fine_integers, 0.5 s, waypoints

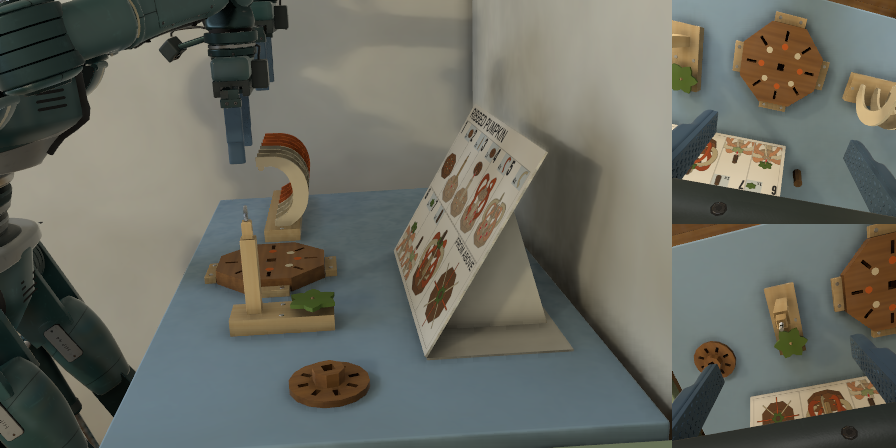R 432 -205 268, 0 0 -100, -2 100 0, 110. L 452 24 334, 0 0 -100, 0 100 0, 110. Base. Camera 558 -1210 455, 0 96 -29, 100 -1 -6
43172,-20542,26848,359,-31386,-52,11000,45226,2364,33384,6,-31414,8,11000,0,0,0

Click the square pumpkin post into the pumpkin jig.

43120,-20630,21990,367,-31449,-5,6389,45068,7313,31842,946,-31409,4,11000,-7,13,1
